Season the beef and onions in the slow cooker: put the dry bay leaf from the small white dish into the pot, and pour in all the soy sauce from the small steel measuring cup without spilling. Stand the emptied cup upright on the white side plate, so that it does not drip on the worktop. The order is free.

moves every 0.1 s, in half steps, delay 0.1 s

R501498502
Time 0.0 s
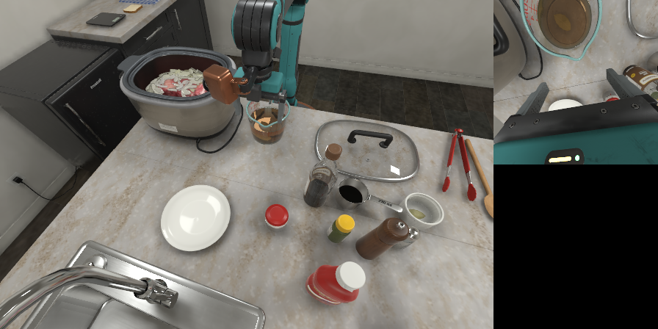C555 R504609368500600500595500468110

R501498502498498501500
R503498498494496502500
R508498494486490505500
R516496488477484506500
R526496484470478506500
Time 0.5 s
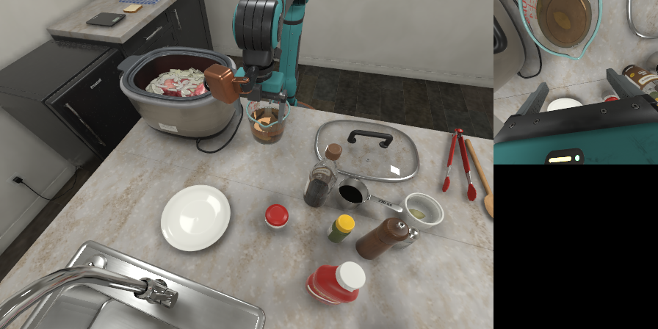C555 R504609367499600497596500470110

R535496480463474507500
R544496476460472506500
R552498473459470505497
R562496470459470505500
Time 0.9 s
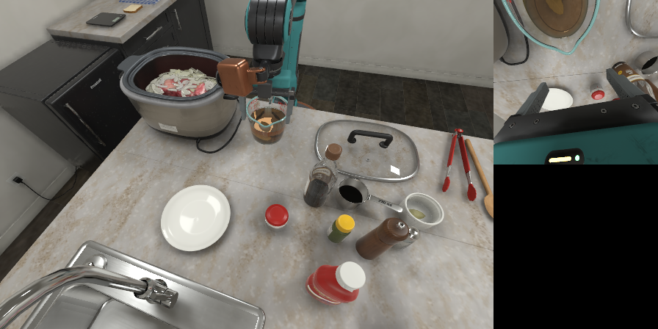C555 R509608364497598479599500484110

R574496470458470503495
R586496469458470500500
R599496467459468497492
R611496463460468496500
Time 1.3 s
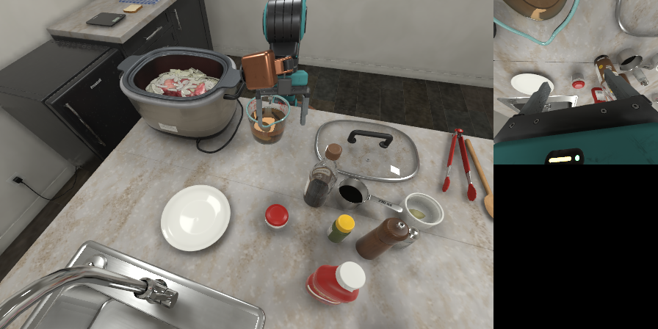C555 R521608358500590456600500502102

R625496458461466493487
R636496457463466492500
R644496457466464490483
R649496458471460491500
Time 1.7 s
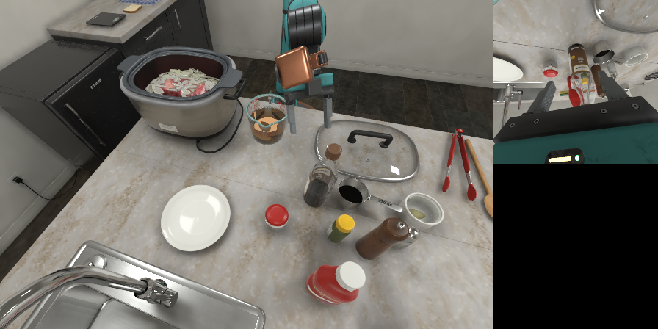C555 R540608351512578439598500520081

R650498459477456489483
R647502455485452493500
R642508448495452496491
R636514440504452502500
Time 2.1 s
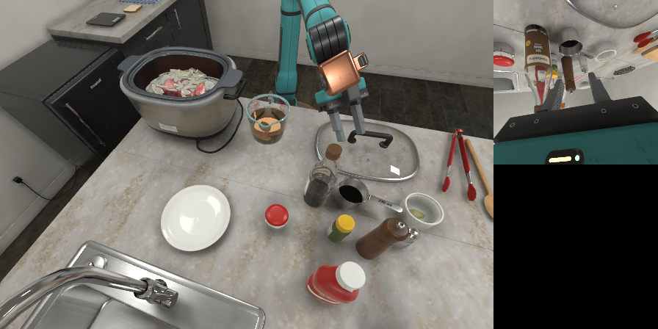C555 R565608344531569434590500543047

R629524430515454507496
R620532424519458513500
R610538420524462520500
R598542423526466523500
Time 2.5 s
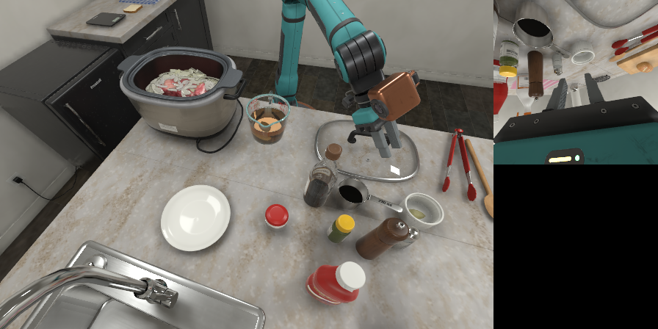C555 R586611333544573448576501564034

R587546429527468528500
R572548439526470530500
R559548448525470531500
R546548458523472533500
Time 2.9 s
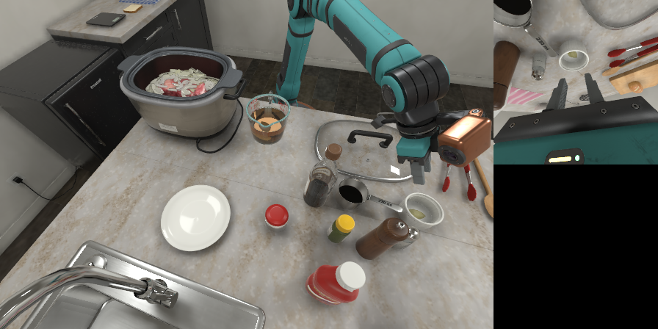C555 R601619320539586468563501578034

R534548466523474533500
R526550474523474535500
R516550481521474537500
R509548489518474536500
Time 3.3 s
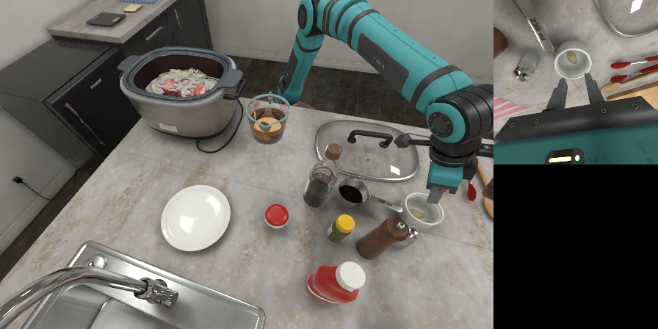C555 R608628314525596486549500587034

R503544493515476536500
R499534498512480531500
R497524502509486523500
R495514503505492514500
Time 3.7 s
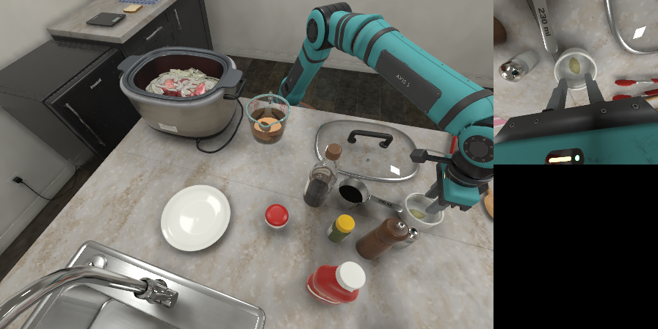C555 R610636312506600498536500593034

hold
hold
hold
hold
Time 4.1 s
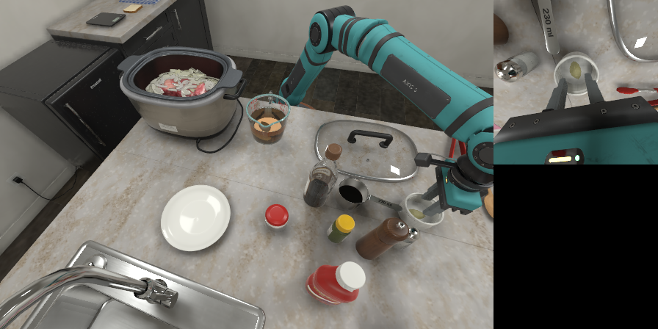C555 R609638312500600500533500594034

hold
R500494503
R498492504
hold
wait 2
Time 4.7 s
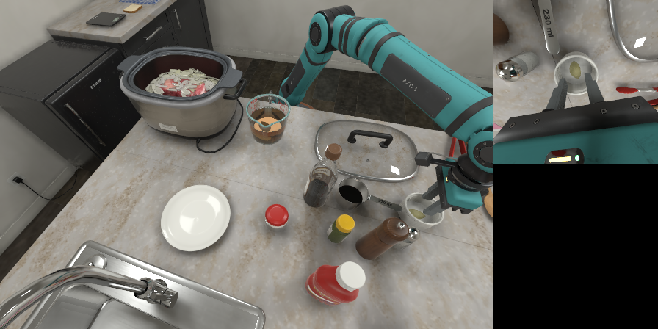C555 R609638312500600500533500594034

R500498503
R500500503
R500504503
R500508500
R500510500500498500500
R500512500
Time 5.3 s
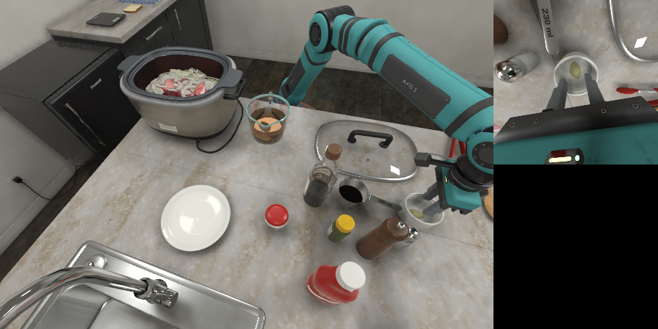C555 R609639312500600500533500594034

R500512503
R500512503
R500512503
R500512503
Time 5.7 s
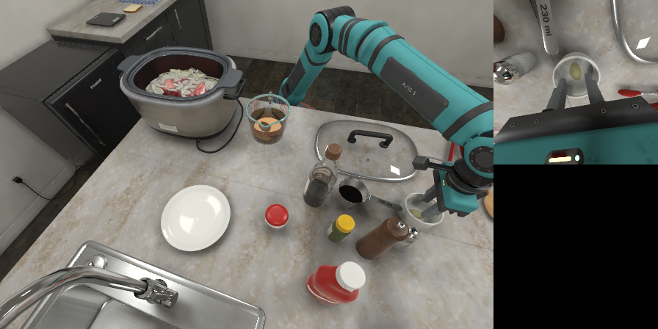C555 R610641312500600500532500595034

R498512501
R497512502
R497510502
R498512504
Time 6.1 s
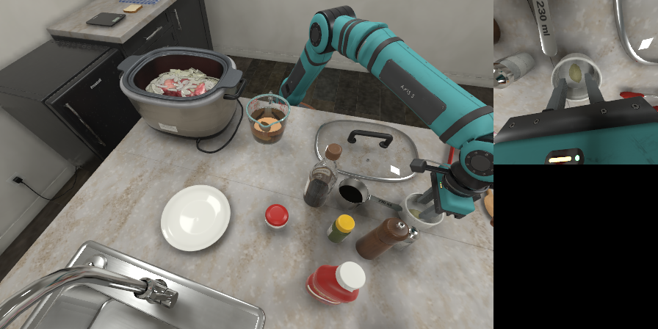C555 R610644311500600500532500595034

R500510503
R500512503
R500512503
R500512503
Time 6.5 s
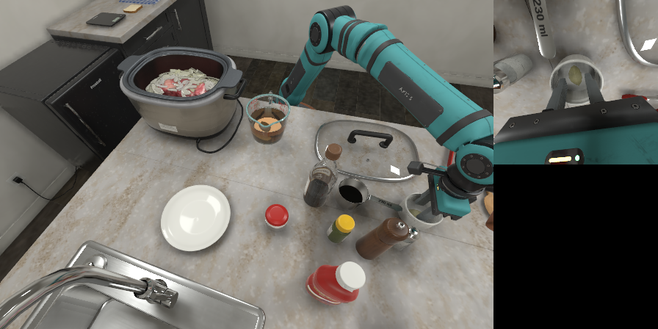C555 R609646312500600500532500595034

R500510503
R500510503
R498512501
R498510501
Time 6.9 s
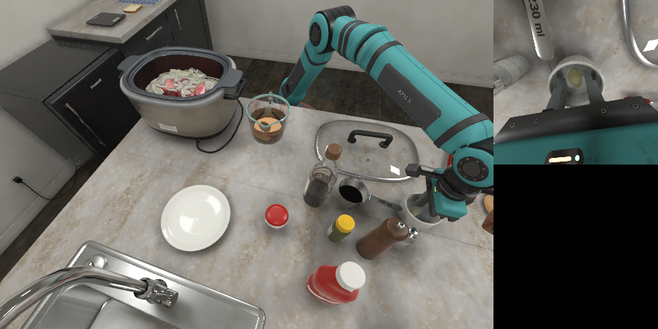C555 R610649312500600500532500595034

R498508501
R500506503
R500506503
R500506503
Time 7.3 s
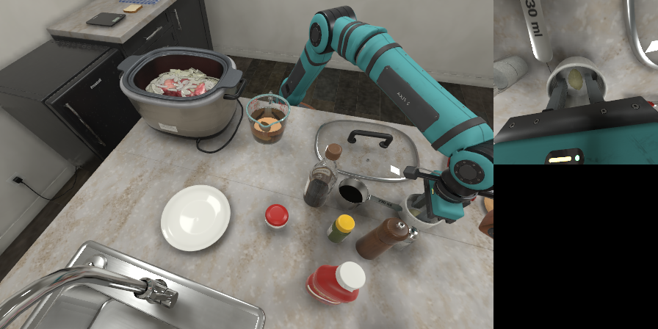C555 R609651311500600500532500595034

R500496503
hold
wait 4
R498496501500500500497
hold
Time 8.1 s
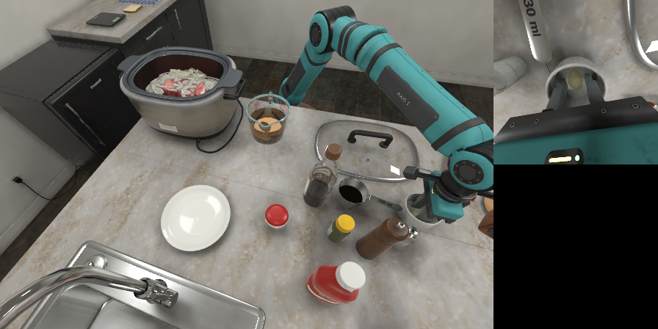C555 R610651312500600500532500595034

R498498501500500500497
hold
R498498504500500500497
hold
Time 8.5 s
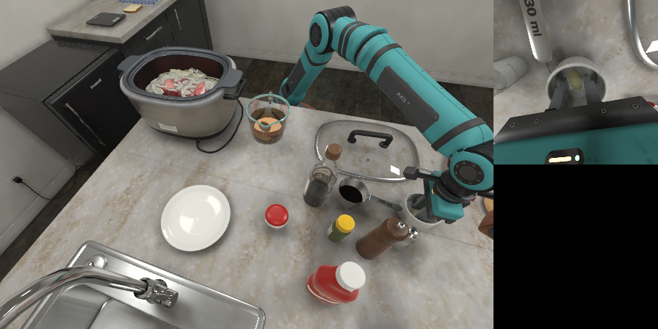C555 R610651311500600500532500595026

R498496504500500500497
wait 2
R500488503
R500474503
R500454503
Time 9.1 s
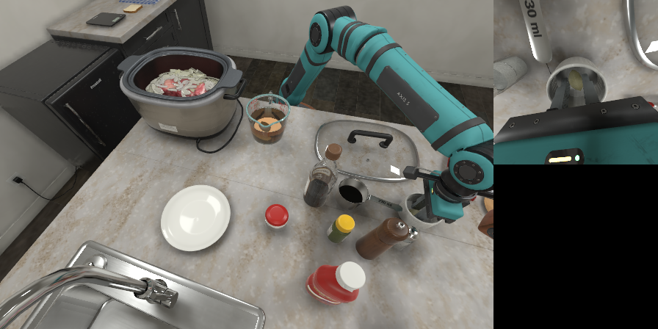C555 R609651312500600500532500595025

R500436503
R498422501
R498418501
R498430501
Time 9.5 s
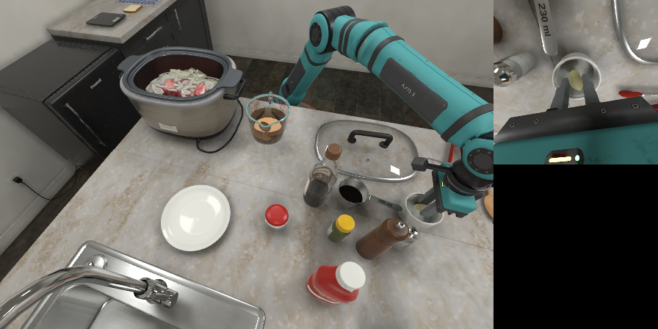C555 R610640311500600500532500595025

R500446503
R500468503
hold
hold
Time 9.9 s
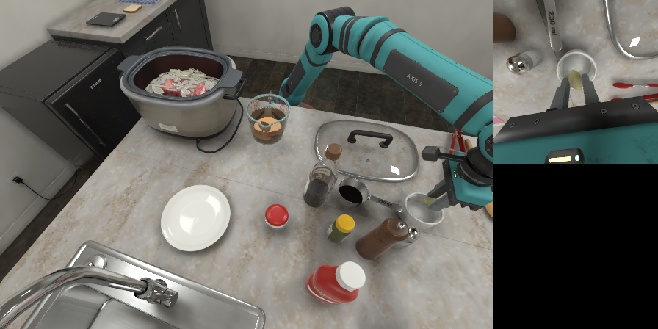C555 R610632311500600500532500595025

hold
R495486506498502497500
R488472514497504492500
R469456532493508483500
R448446551490514475500
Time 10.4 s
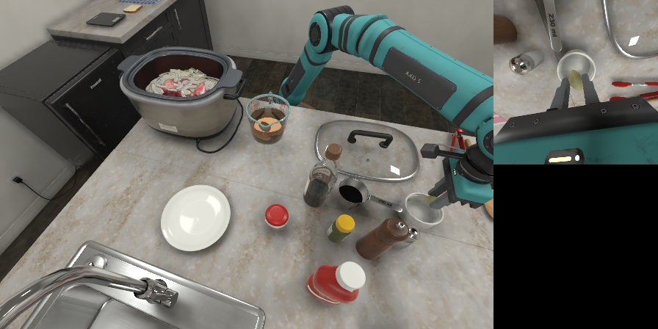C555 R609630312502600499534500594025

R427444569486518466500
R414444579483522463500
R406448582482524461500
R403450584481526462500
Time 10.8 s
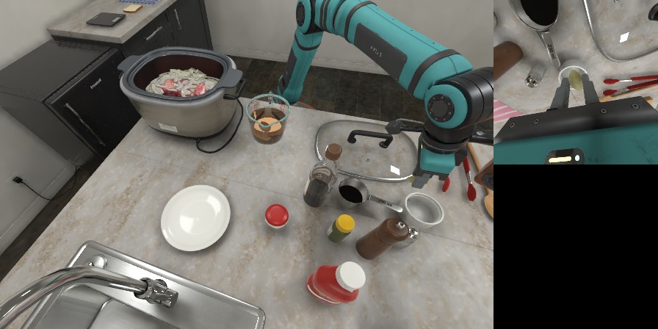C555 R597621323520598490543500590025

R400454583480526465500
R398454585480528468500
R395456584479528471500
R393458581478530472500
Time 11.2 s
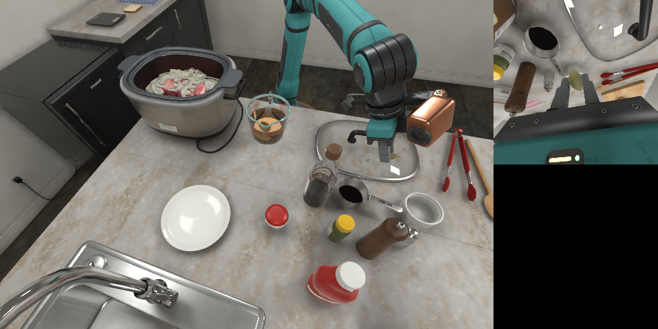C555 R580614337537590475557500582025

R390458580477532475500
R388458577478534479500
R385458577480538482500
R384458575481540484500
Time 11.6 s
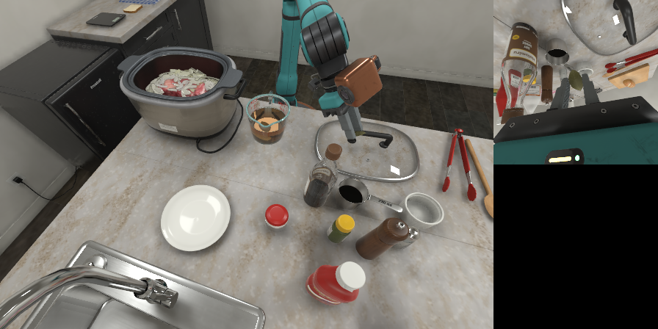C555 R562607350543579457571500571025

R383460573482542486500
R380460573483544490500
R376460571485546493500
R375460569488546496500
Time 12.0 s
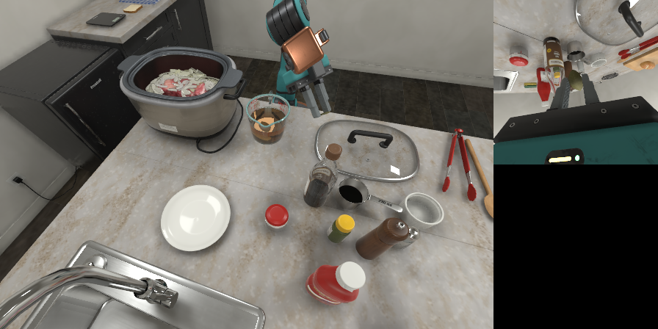C555 R542601362537570439586499552025

R373462570490548497500
R371464570493548500500
R372466572496548501500
R369468571498548501500
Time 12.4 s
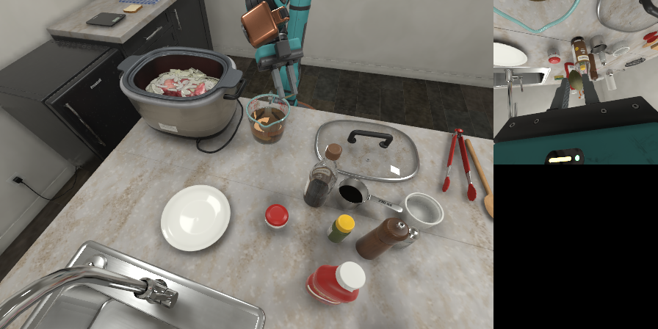C555 R521595373521565427596500527025

R370472573501546502500
R368472574501546502500
R370476575504542502500
R369478578504540502500
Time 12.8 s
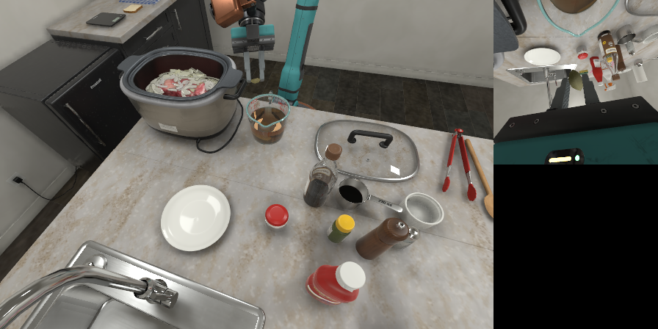C555 R500590385501565424600499501025

R370482580506538501500
R371486582506536501500
R373490583507534500500
R373496583508532501500
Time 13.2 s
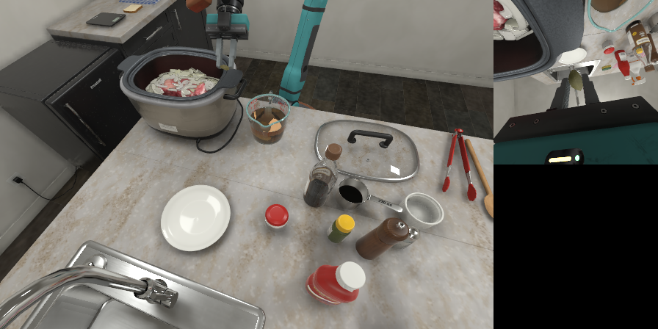C555 R478587398486566427598499480025

R370506583510532500500
R371518582512532499500
R375536579512534496500
R382552572514536495500
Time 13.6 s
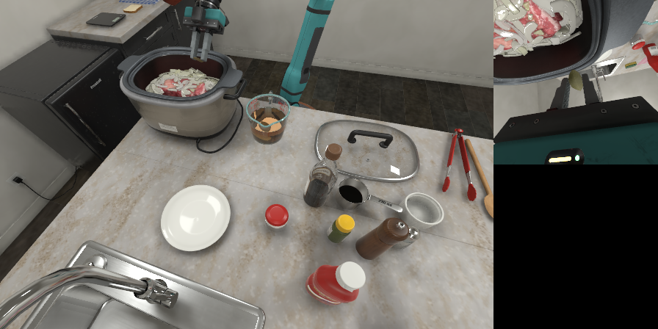C555 R457589412474570434593500463025

R396574557515538494500
R416586540515538494500
R445582522513532494500
R468566510511524495500
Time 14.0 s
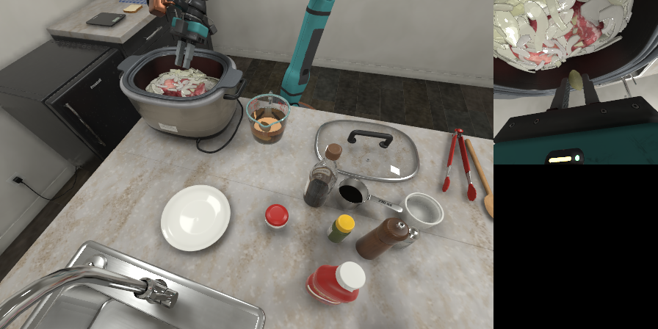C555 R441601421464576445583499444025

R485544503508516497500
R494524502504508499521
R498510501
hold
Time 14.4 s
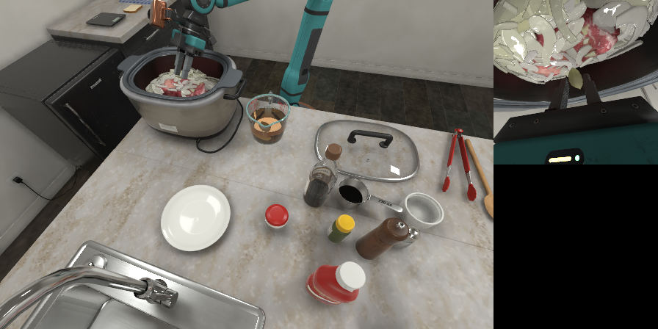C555 R438609421461578452578500437039

hold
hold
hold
hold
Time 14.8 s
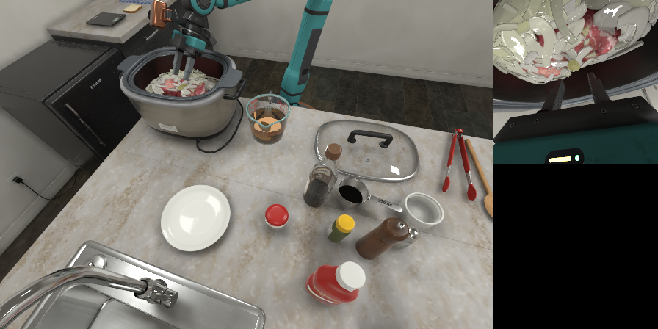C555 R438609421461578452578500437046

hold
R503498500
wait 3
R504486502498504501500
R508468504497510502500
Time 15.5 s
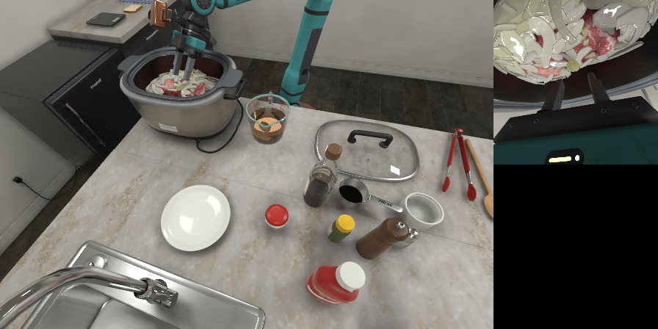C555 R438609421461578452578500437046

R522440499493518505500
R537418491491524509500
R562412473490528510500
R581420459489528513500
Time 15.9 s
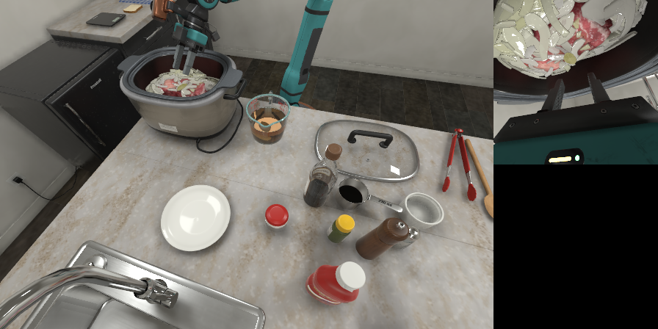C555 R440602421455576453572500431046

R595440447490524510500
R600456441491520509505
R600474437495516506500
R601484435495514506500
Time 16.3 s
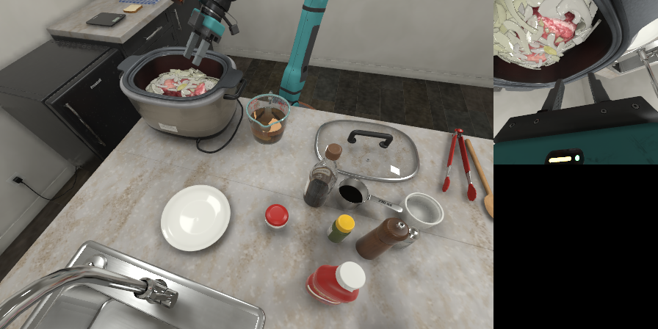C555 R455590413444571457561500421050

R605492433496514505505
R609500432495512503500
R612506430497510502506
R616514428497510502500
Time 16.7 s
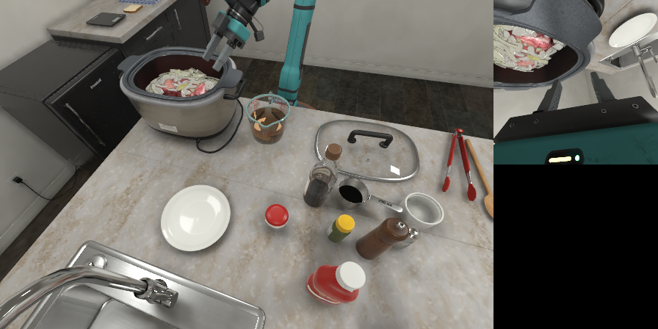C555 R472588401438567461554501416056

R620518427498510501509
R621522429498510501500
R622526430500508500509
R623530432500508500500
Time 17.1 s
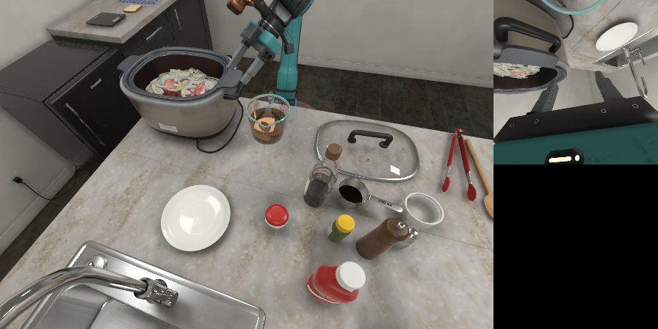C555 R491591389434565463549500413071

R623534432502506499509
R623538435500508497500
R621540436500508497506
R620542434502508496500
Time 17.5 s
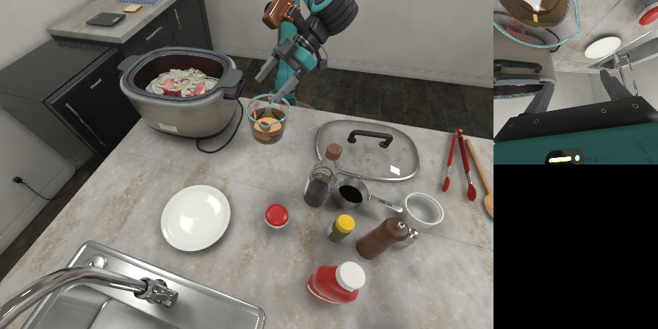C555 R512596378432565466545500410089

R619544433502510496505
R618546431504510495500
R616548428504512495500
R612548426504512495500
